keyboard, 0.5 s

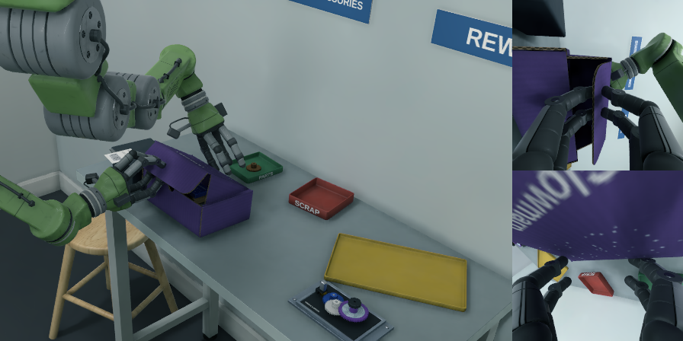R -32 678 1246, 48 84 -26, -29 43 85, 88, tips 18 -51 146, 18 53 147, -18 51 146, -18 -51 147. L -184 656 1183, 72 -18 66, -13 -98 -13, 0, tips 18 11 142, 18 -4 141, -18 -4 141, -18 12 142. Base. Camera 1581, 2 48 87, 100 -5 0

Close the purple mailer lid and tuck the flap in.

R> a4 f1 s4 k2 l1 x16 index 0 -1 0 L> d2 f2 w2 index 0 1 -1
